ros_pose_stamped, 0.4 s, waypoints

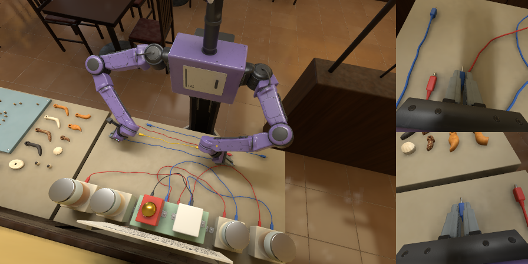R 364 -470 20, 0 -71 -70, -100 0 0, 12. L 372 225 23, 6 70 -71, 100 -7 1, 12. Base. Camera 745 72 993, -47 -6 -88, -21 98 5
right_pose: {position: {x: 0.3639, y: -0.4701, z: 0.0201}, orientation: {x: 0.651, y: -0.653, z: 0.275, w: 0.273}}
right_gripper: {position: 0.0119}
left_pose: {position: {x: 0.3721, y: 0.2251, z: 0.0227}, orientation: {x: -0.677, y: -0.630, z: -0.281, w: 0.257}}
left_gripper: {position: 0.0120}
base: {forward: 0.0000, left: 0.0000, turn_left: 0.000}

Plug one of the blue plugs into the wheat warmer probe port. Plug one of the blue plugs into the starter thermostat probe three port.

right_pose: {position: {x: 0.3699, y: -0.4562, z: 0.0443}, orientation: {x: 0.674, y: -0.629, z: 0.284, w: 0.263}}
right_gripper: {position: 0.0000}
left_pose: {position: {x: 0.3708, y: 0.2032, z: 0.0568}, orientation: {x: -0.702, y: -0.601, z: -0.281, w: 0.257}}
left_gripper: {position: 0.0000}
